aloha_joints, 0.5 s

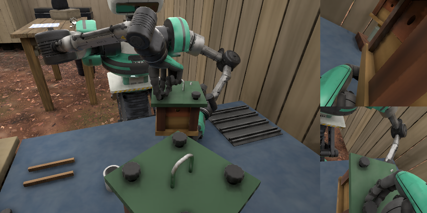R joints 111 18 -83 63 132 -98 -78, 506 -9 253, 0 0 -100, -66 75 0, 19, tips 13 28 124, 25 62 126, 7 62 125, -10 40 64, -22 39 58. L joints 39 66 -59 118 126 -2 10, 474 63 58, 0 -95 -30, -100 0 0, 78, tips 15 2 124, 24 -91 126, 6 -91 126, -10 -43 56, -22 -42 51. Torso joints 196. Base. Camera 994 -168 513, -82 26 -51, 30 95 0
[0.683, 1.144, -1.036, 2.057, 2.194, -0.040, 0.175, 0.81, 0.015, 0.002, 0.124, 0.024, -0.091, 0.126, 0.006, -0.091, 0.126, -0.010, -0.043, 0.056, -0.022, -0.042, 0.051, 1.941, 0.321, -1.443, 1.100, 2.298, -1.718, -1.364, 0.20, 0.013, 0.028, 0.124, 0.025, 0.062, 0.126, 0.007, 0.062, 0.125, -0.010, 0.040, 0.064, -0.022, 0.039, 0.058, 0.196, 0.000, 0.000, 0.000]

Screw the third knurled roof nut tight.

[0.665, 1.136, -1.020, 2.048, 2.193, -0.049, 0.168, 0.66, 0.016, -0.034, 0.123, 0.022, -0.072, 0.125, 0.005, -0.073, 0.124, -0.010, -0.043, 0.056, -0.021, -0.042, 0.051, 2.078, 0.651, -1.598, 1.647, 2.043, -1.097, -0.327, 0.03, 0.019, 0.057, 0.114, 0.021, 0.045, 0.120, 0.005, 0.050, 0.120, -0.010, 0.040, 0.058, -0.021, 0.040, 0.054, 0.198, 0.000, 0.000, 0.000]
